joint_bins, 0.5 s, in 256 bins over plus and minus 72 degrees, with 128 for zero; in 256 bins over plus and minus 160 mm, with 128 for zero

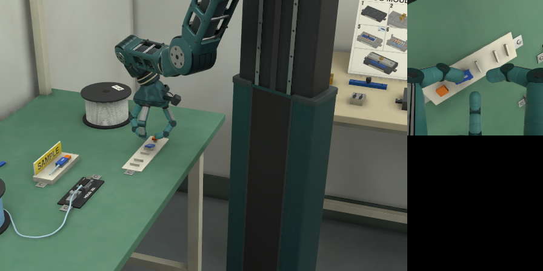R joints 101 20 64 -22 -107 -75, 18 -332 843, 30 12 -95, 80 -57 19, 37, tips 0 -27 137, 23 13 137, -23 13 137. Torso joints 812. Base. Camera 1117 744 1618, -70 -56 -45, -63 77 2

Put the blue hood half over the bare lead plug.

132 133 114 129 134 130 63 128 128 128 128 128 128 128 128 128 128 128 128 128
